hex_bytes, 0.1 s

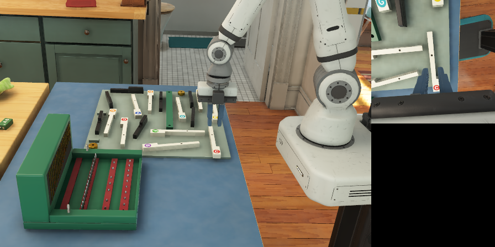R 117 612 1172, 0 100 -1, 100 0 4, 18. Camera 1571, 2 47 88, 100 -5 0

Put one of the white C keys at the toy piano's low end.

8027FF839800800800D57
